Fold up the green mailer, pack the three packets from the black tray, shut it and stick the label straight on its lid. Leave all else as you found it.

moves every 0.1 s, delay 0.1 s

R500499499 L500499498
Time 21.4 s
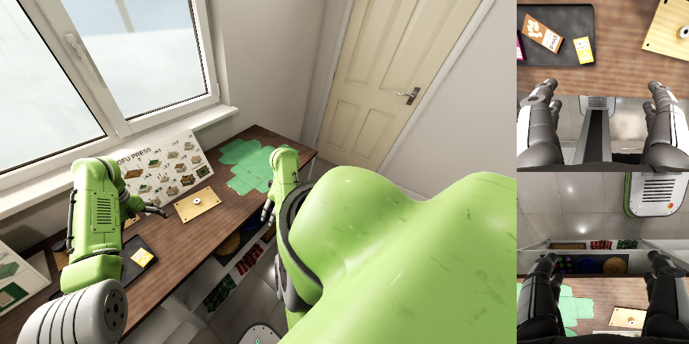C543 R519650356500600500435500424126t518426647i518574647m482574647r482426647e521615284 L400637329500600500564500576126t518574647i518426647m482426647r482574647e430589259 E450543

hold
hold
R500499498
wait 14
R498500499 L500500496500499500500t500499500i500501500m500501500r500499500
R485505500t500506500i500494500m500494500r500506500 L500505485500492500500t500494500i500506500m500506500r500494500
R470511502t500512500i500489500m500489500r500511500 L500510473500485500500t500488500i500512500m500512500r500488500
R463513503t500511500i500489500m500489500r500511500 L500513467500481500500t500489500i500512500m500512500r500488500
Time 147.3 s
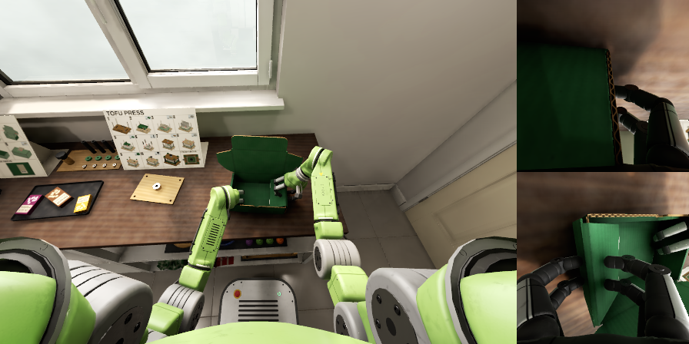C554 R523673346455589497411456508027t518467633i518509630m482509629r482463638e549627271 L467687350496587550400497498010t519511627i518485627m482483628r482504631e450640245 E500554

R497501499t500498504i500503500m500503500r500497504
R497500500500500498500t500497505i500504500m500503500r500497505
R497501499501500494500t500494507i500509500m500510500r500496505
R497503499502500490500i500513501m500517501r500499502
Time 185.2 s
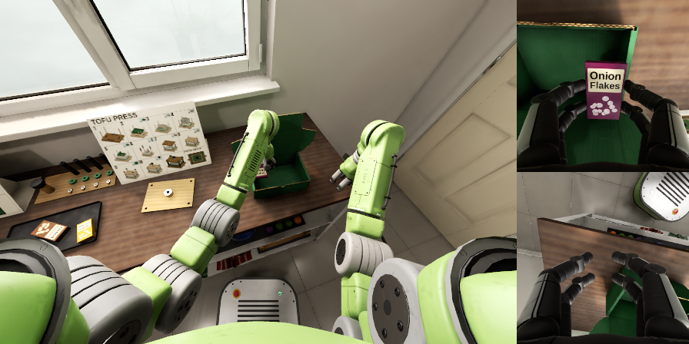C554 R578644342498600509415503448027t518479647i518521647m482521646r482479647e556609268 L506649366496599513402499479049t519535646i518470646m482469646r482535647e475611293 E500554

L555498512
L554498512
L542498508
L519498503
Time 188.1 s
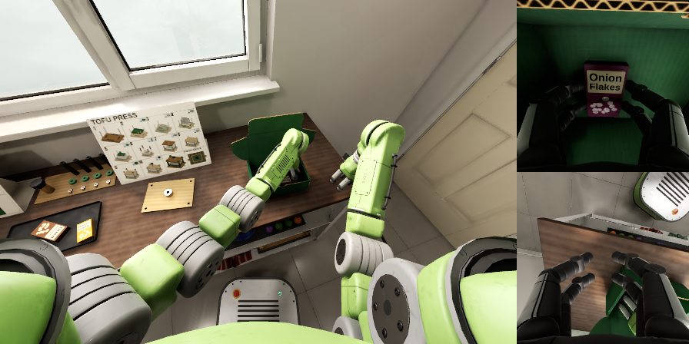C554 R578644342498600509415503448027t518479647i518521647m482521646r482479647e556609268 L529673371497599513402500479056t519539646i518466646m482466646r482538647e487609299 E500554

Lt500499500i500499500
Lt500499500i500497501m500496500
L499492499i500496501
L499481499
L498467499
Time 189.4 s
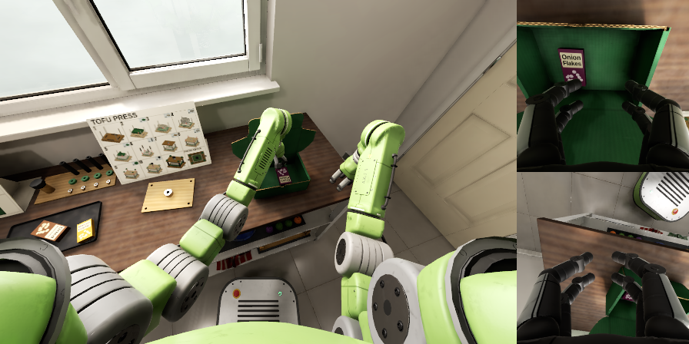C554 R578644342498600509415503448027t518479647i518521647m482521646r482479647e556609268 L504648366498599514402501479062t519539646i518461647m482461646r482539647e472614291 E500554

L444500487
L444500487
Re500501501 L443500487e475503483
L443501487499499501500
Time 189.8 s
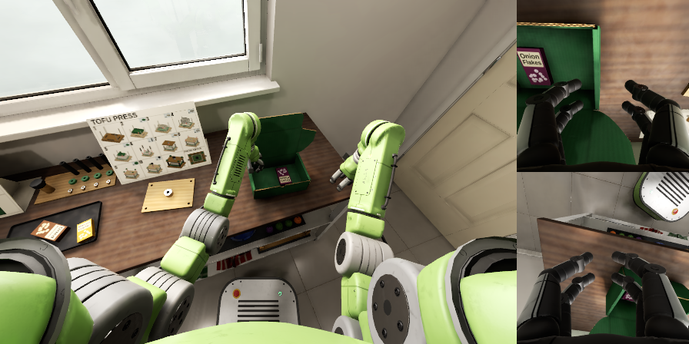C554 R579644342498600509415503448027t518479647i518521647m482521646r482479647e556609268 L484648361498599514402501479062t519539646i518461647m482461646r482539647e463617285 E500554

L444501486500498501500
L445502485500497501500
L445501485500495501500
L445502484499493501500
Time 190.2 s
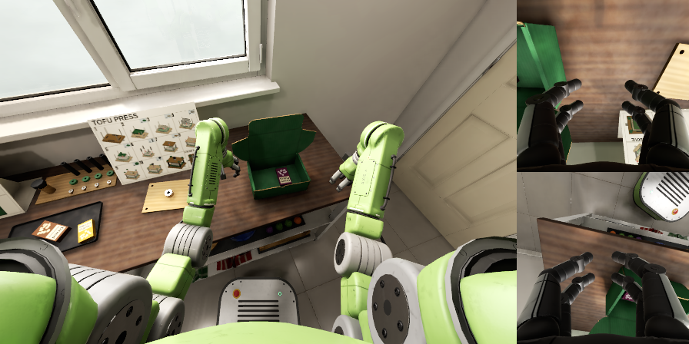C554 R579645342498600509415503448027t518479647i518521647m482521646r482479647e557610268 L458650355497599514403501476062t519539646i518461647m482461646r482539647e452620276 E500554

L446502482500491501500
L447502482500489501500
L447502481500489502500
L447502481500489502500
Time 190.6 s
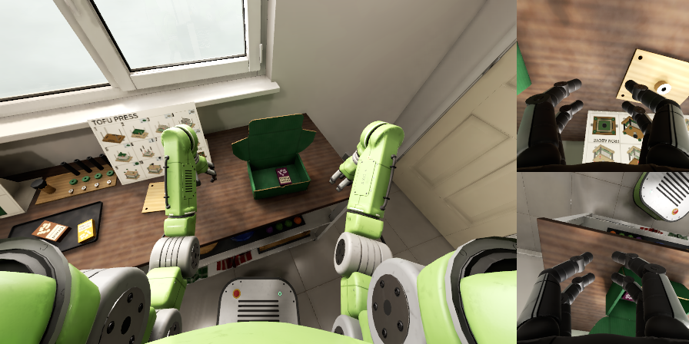C554 R579645342498600509415503448027t518479647i518521647m482521646r482479647e557610268 L438650349495599514406501465062t519539646i518461647m482461646r482539647e447622271 E500554

L447502481500489501500
L447502482500489501500
L447502482500488501500
L448502482500489501500
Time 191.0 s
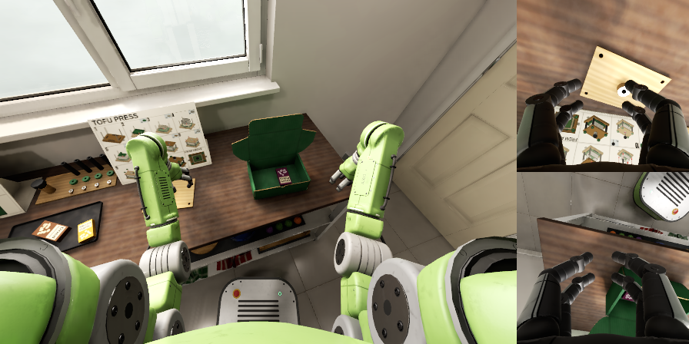C554 R579645342498600509415503448027t518479647i518521647m482521646r482479647e557610269 L415651342492599513413500450062t519539646i518461647m482461646r482539647e441623267 E500554

L448502481500489502500
L448502481501489502500
L448502481501489501500
L448502481500489501500
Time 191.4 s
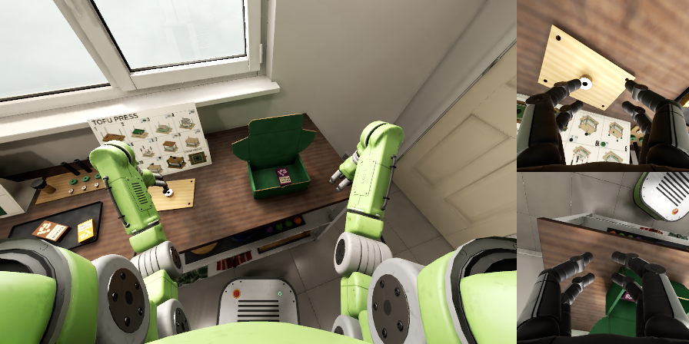C554 R579645342498600509415503448027t518479647i518521647m482521646r482479647e557610268 L390653333489599513424500435062t519539646i518461647m482461646r482539647e433624266 E500554

L448502482500489501500
L448501482500489502500
L448501482500489502500
L448501482501489501500
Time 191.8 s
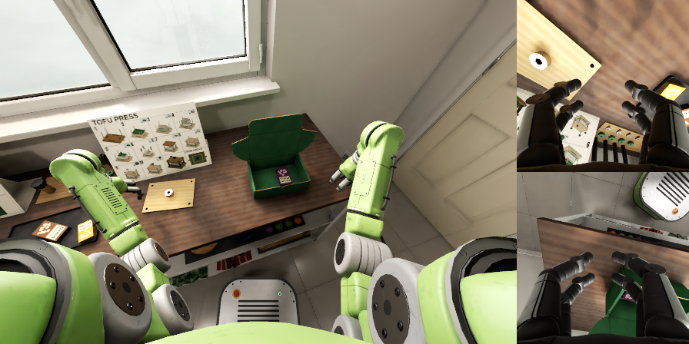C554 R579645342498600509415503448027t518479647i518521647m482521646r482479647e557610268 L370654326487599511434499425062t519539646i518461647m482461646r482539647e426623268 E500554

L448502481501489501500
L449502481501488502500
L449501482501489502500
L449501483500489501500
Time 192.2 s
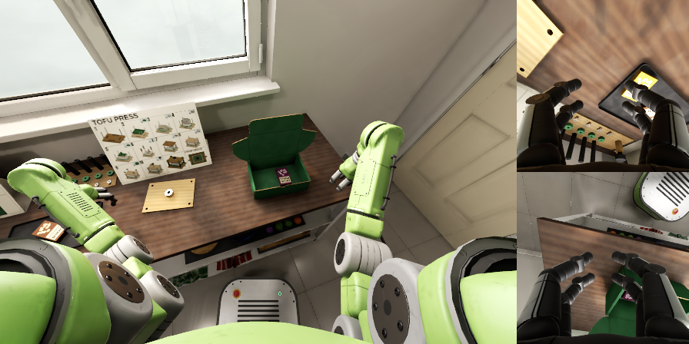C554 R579644342498600509415503448027t518479647i518521647m482521646r482479647e557610268 L348655318484598509447500415062t519539646i518461647m482461646r482539647e415621269 E500554

L448501482500489501500
L448501482501489502500
L449501482501489502500
L449501482501489502500
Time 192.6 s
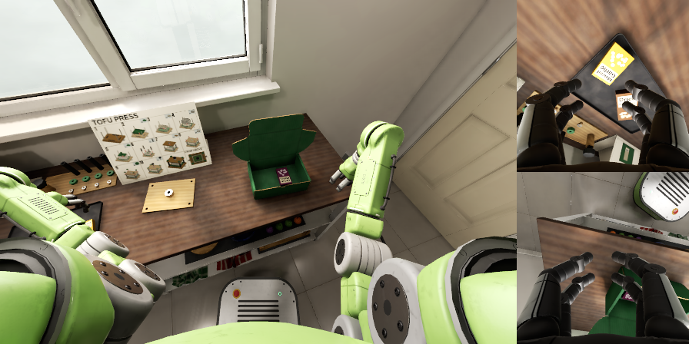C554 R579644342498600509415503448027t518479647i518521647m482521646r482479647e557610268 L325656311482598507462500408062t519539646i518461647m482461646r482539647e401616270 E500554

L449500483501489502500
L461499487501491502500
L481499494
L497499498500499501500
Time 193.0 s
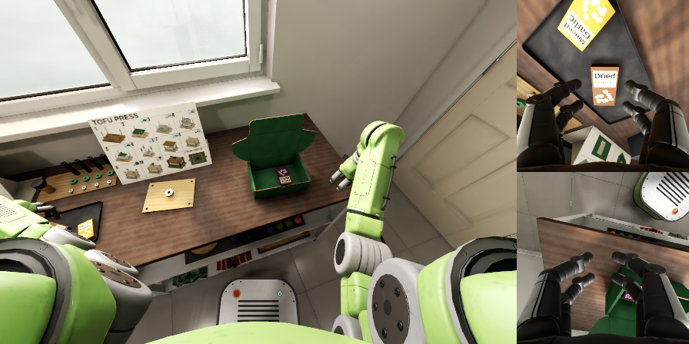C554 R579644342498600509415503448027t518479647i518521647m482521646r482479647e558610269 L304657303480598505477500403062t519539646i518461647m482461646r482539647e386605270 E500554

hold
hold
hold
L501500500
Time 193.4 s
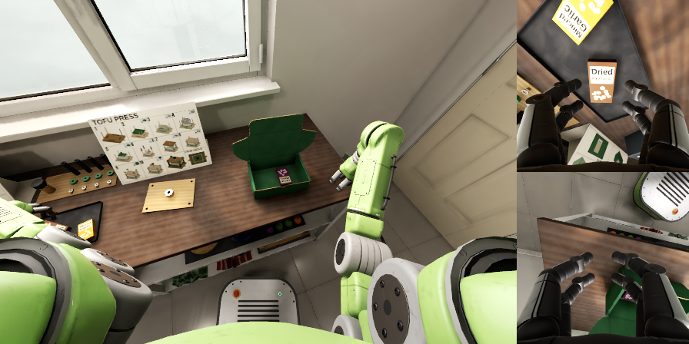C554 R579645342498600509415503448027t518479647i518521647m482521646r482479647e557610269 L303656303480598505477500403062t519539646i518461647m482461646r482539647e386605270 E500554

L501500501
L501500501
L501499500
hold
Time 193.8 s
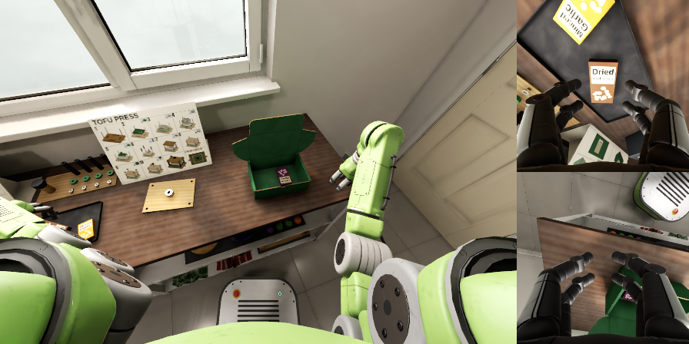C554 R579644342498600509415503448027t518479647i518521647m482521646r482479647e557610269 L303657304480598505477500403062t519539646i518461647m482461646r482539647e386605270 E500554

hold
L497511499t500503500i500497500m500497500r500503500
L494523500t500505500i500495500m500495500r500505500
L493528501
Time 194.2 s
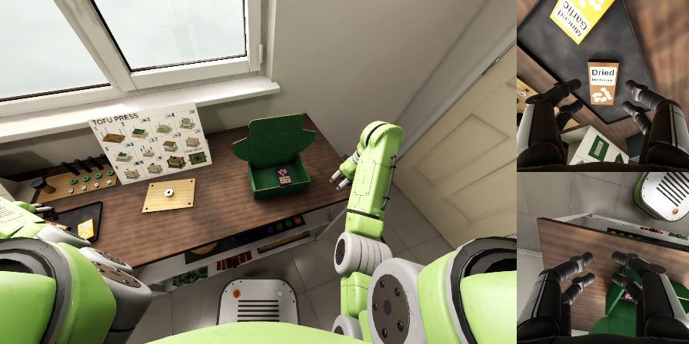C554 R579644342498600509415503448027t518479647i518521647m482521646r482479647e557610269 L302660304480598504477500403065t519541646i518460647m482460646r482541647e386605270 E500554

L493528501
L495526500
L497521500
L499511500
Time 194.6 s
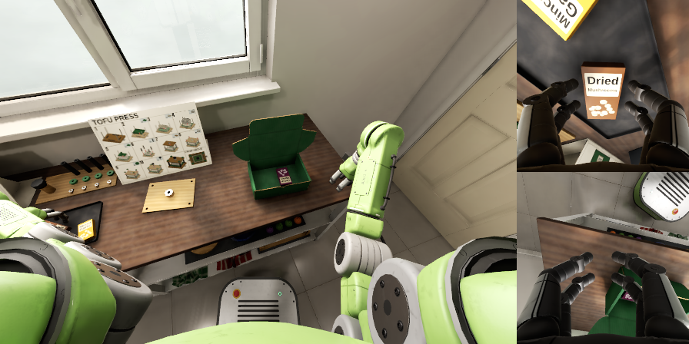C554 R579644342498600509415503448027t518479647i518521647m482521646r482479647e557610268 L299674305480598504477500403072t519544646i518456647m482456646r482544647e382602272 E500554

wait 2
L501502499
hold
Li500499501
Lt500497500i500503501m500503500r500497500
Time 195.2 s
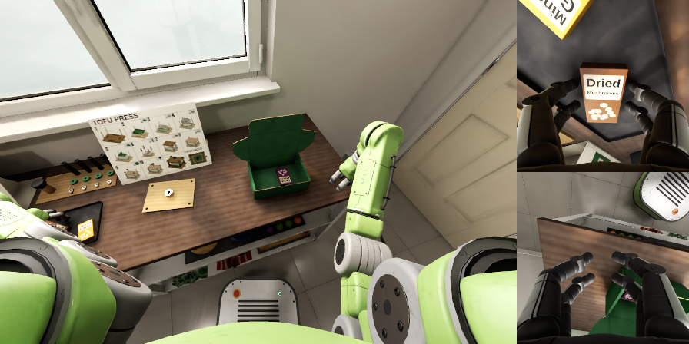C554 R579645342498600509415503448027t518479647i518521647m482521646r482479647e557610269 L298674305480598505477501403071t519544646i518457646m482456646r482544647e381602272 E500554

Lt500491500i500509500m500509500r500492500
Lt500488500i500512500m500512500r500488500
Lt500497500i500507500m500505500r500495500
Lt500493499i500512499m500510499r500490499
Lt500491498i500515498m500514497r500486497
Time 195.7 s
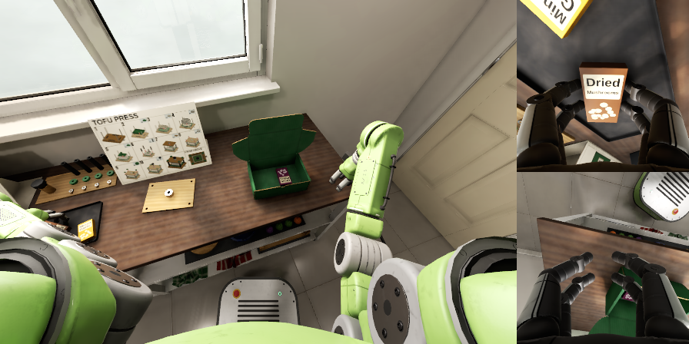C554 R579645342498600509415503448027t518479647i518521647m482521646r482479647e557610269 L298674305480598505477500403057t519536647i518463646m482464647r482536647e381602272 E500554

hold
hold
L502500498
L502491498m500512498
L502478498
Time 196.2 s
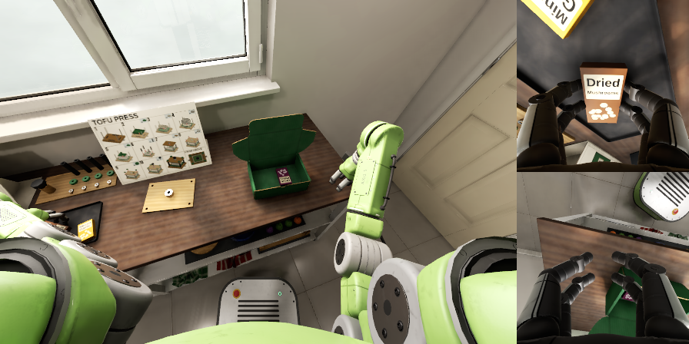C554 R579644342498600509415503448027t518479647i518521647m482521646r482479647e557610269 L299673305480598505478500403052t519534646i518466646m482466646r482534646e382602271 E500554

L503460500500501501500
L510451502500502500500
L526458506500505500500
L543473511500509500500
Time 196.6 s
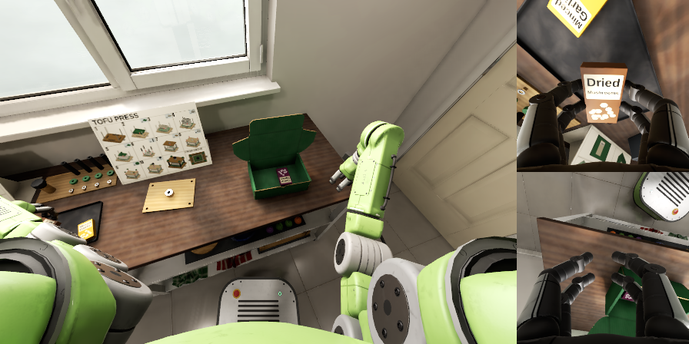C554 R579644342498600509415503448027t518479647i518521647m482521646r482479647e558610269 L302657306479598506475500403052t519534646i518466646m482466646r482534646e384603271 E500554

R501500499 L553487514499511499500
L555494515499511499500
L556498515500511499500
L556498515500511499500
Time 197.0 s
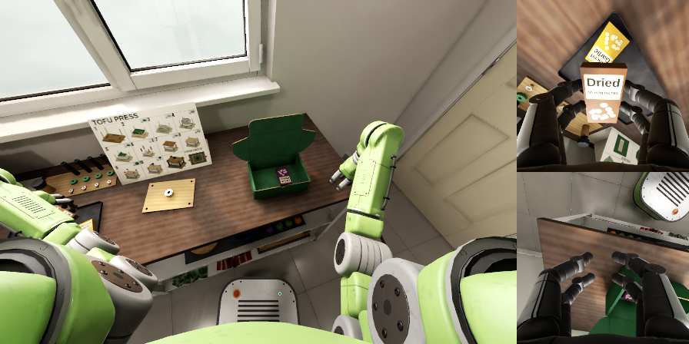C554 R579645342498600509415503448027t518479647i518521647m482521646r482479647e557610268 L323652312480598508461500408052t519534646i518466646m482466646r482534646e398613271 E500554

L556498515500511499500
L556498515500511499500
L556499515499511499500
L556499515499511499500
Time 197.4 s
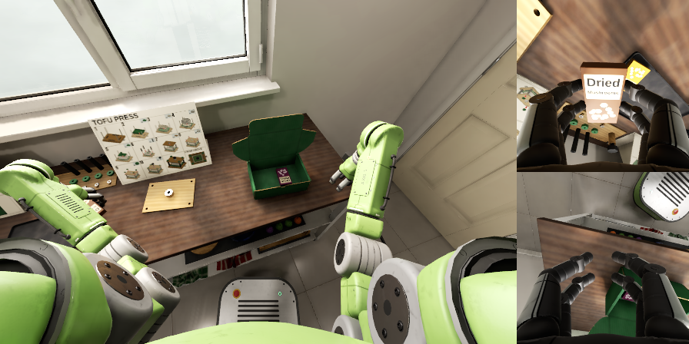C554 R579644342498600509415503448027t518479647i518521647m482521646r482479647e557610268 L346652319481598512447500415052t519534646i518466646m482466646r482534646e413621269 E500554

L556498516500512499500
L556498516500512499500
L555499515500511499500
L556499515500511499500
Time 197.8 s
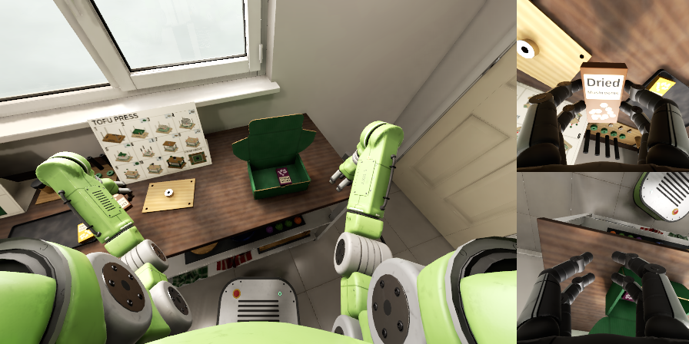C554 R579645342498600509415503448027t518479647i518521647m482521646r482479647e557610268 L373651326484598514432499427052t519534646i518466646m482466646r482534646e428625266 E500554

L556498515500511499500
L555498515500511499500
L555499515500511499500
L555499515500512499500
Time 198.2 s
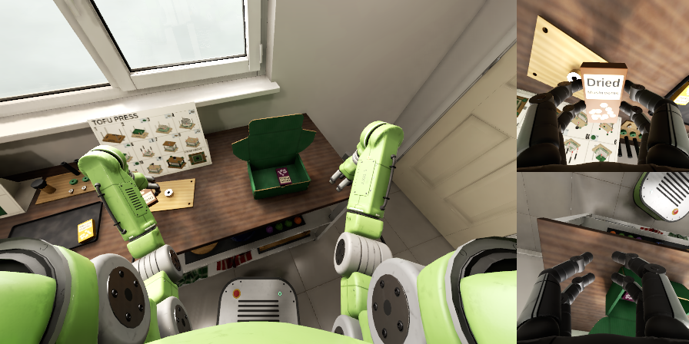C554 R579645342498600509415503448027t518479647i518521647m482521646r482479647e557610268 L393651332486598516422499437052t519534646i518466646m482466646r482534646e435626264 E500554

L555498515500512499500
L555498515500511499500
L555498515500511499500
L554499515500511499500
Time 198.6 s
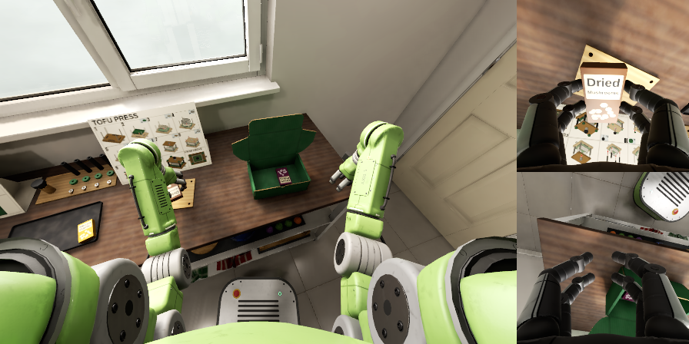C554 R579645342498600509415503448027t518479647i518521647m482521646r482479647e557610268 L417650339489598518413499451052t519534646i518466646m482466646r482534646e442627264 E500554

L554499515500511499500
L554498515500511499500
L554498515501511499500
L554498515501510499500
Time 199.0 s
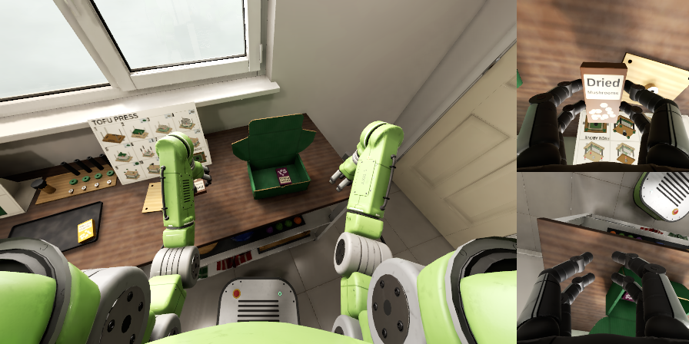C554 R579645342498600509415503448027t518479647i518521647m482521646r482479647e557610268 L440650346492598519406499465052t519534646i518466646m482466646r482534646e447626266 E500554

L554498514500509499500
L555498513500507499500
L555499513501505499500
L555498512501503500500
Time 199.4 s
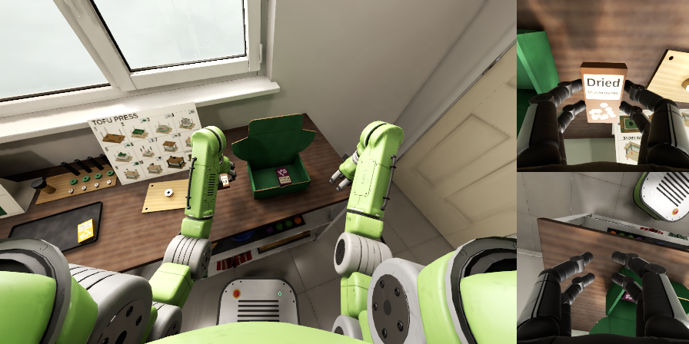C554 R579645342498600509415503448027t518479647i518521647m482521646r482479647e557610268 L464650352495598520403499477052t519534646i518466646m482466646r482534646e454625272 E500554

L555499512
L554499512
L554499511
L555498511
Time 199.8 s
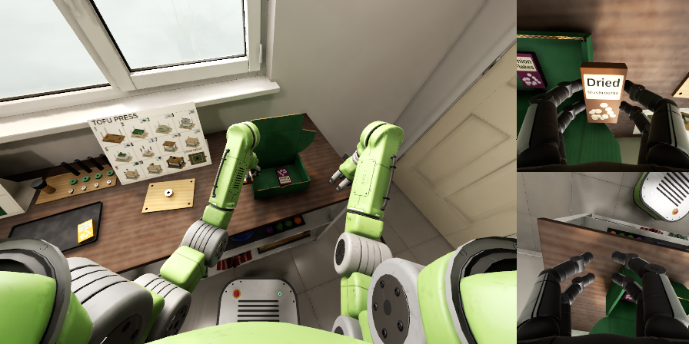C554 R579645342498600509415503448027t518479647i518521647m482521646r482479647e556610268 L487650358494598520402499478052t519534646i518466646m482466646r482534646e463623280 E500554

L555498511
L550499511
L531499506
hold
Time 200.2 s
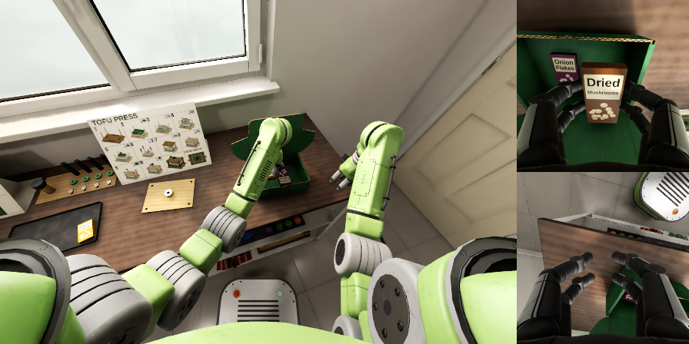C554 R578645342498600509415503448027t518479647i518521647m482521646r482479647e556610268 L510650362494598520402499478052t519534646i518466646m482466646r482534646e477618289 E500554

hold
L497498500
hold
L499502500500500499500
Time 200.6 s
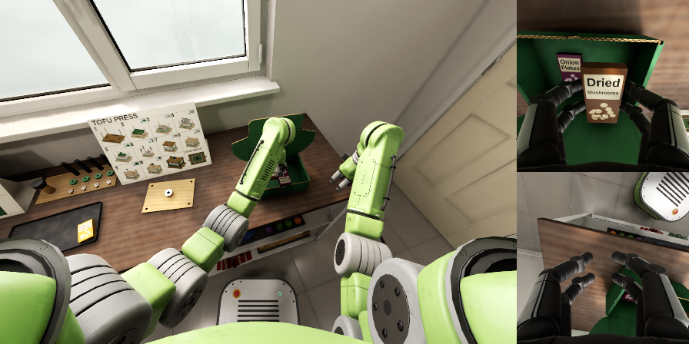C554 R578645342498600509415503448027t518479647i518521647m482521646r482479647e556610268 L510649363495598520402499478052t519534646i518466646m482466646r482534646e477618289 E500554

L499518502
L498535503
L497544502
L498543500
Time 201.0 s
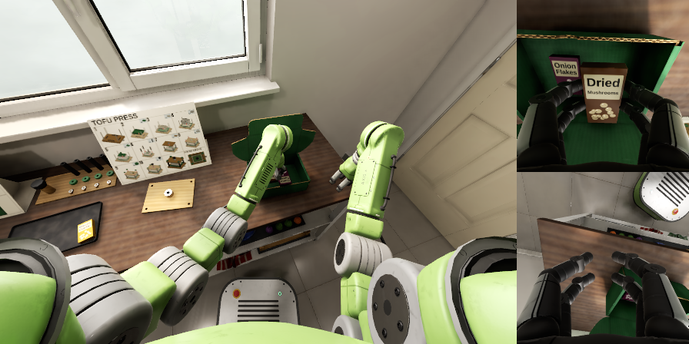C554 R578645342498600509415503448027t518479647i518521647m482521646r482479647e556610268 L510659364495598520402500478052t519534646i518466646m482466646r482534646e476621288 E500554

L499532499
L499519499
L499513499
L499511499
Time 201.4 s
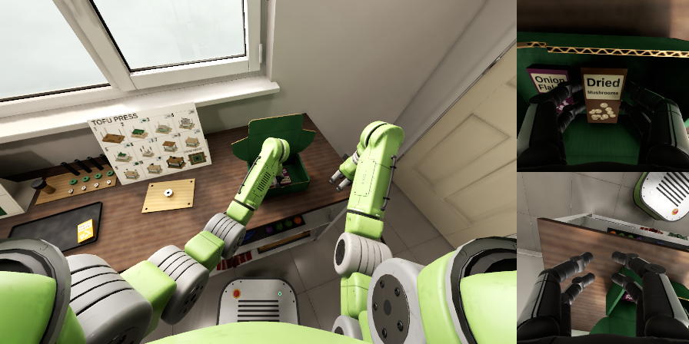C554 R578645342498600509415503448027t518479647i518521647m482521646r482479647e556610268 L510672364495598520402500478052t519534646i518466646m482466646r482534646e475626286 E500554

L499507499
hold
hold
L499499500500500500500
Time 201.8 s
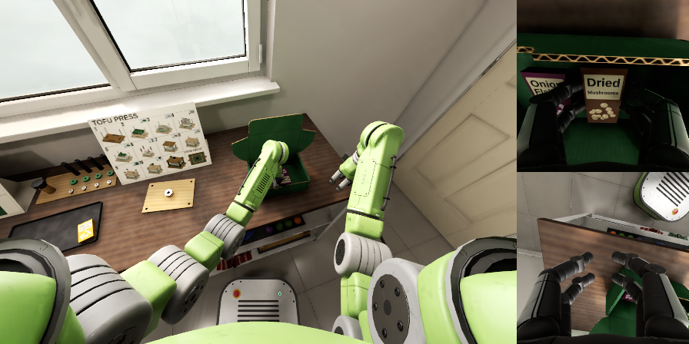C554 R579645342498600509415503448027t518479647i518521647m482521646r482479647e556610268 L510674364496598520402501478051t519534646i518467646m482467646r482534646e474627286 E500554

hold
hold
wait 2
L499500498t500495499i500508498m500507499r500493499
Lt500499500i500502500m500502500r500498500
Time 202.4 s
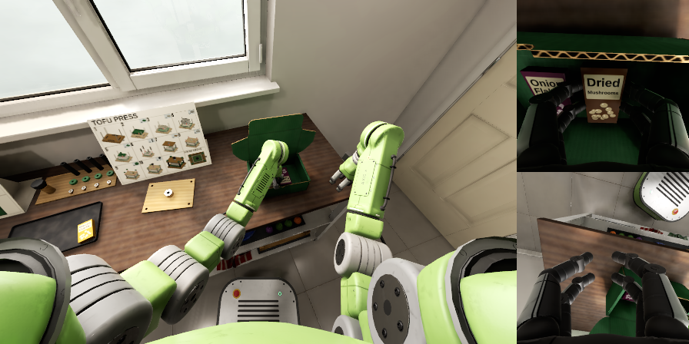C554 R578645342498600509415503448027t518479647i518521647m482521646r482479647e556610268 L510674364496598520402501478052t519534646i518466646m482466646r482534646e474627286 E500554

L499501498t500501500i500499500m500499500r500501500
Lt500501500i500499500m500499500r500501500
Lt500502500i500498500m500498500r500501500
Lt500502500i500497500m500498500r500502500
Lt500505500i500493501m500494500r500505500
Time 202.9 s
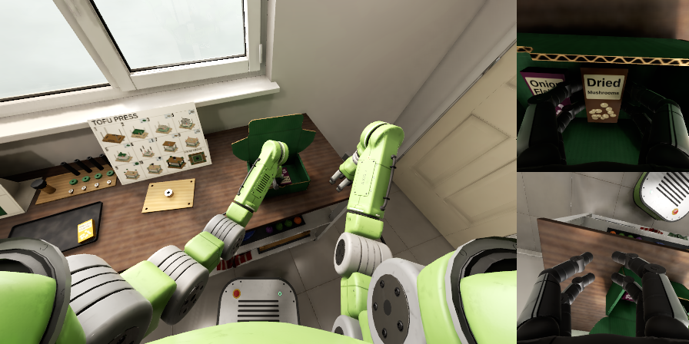C554 R579645342498600509415503448027t518479647i518521647m482521646r482479647e556610268 L510674364496598520402501478056t519537646i518465646m482464646r482537646e474627286 E500554

Lt500506500i500492501r500505500
Lt500506501i500491501r500503500
L499501499500500501500t500502501i500491501
L500497499t500499500i500492501
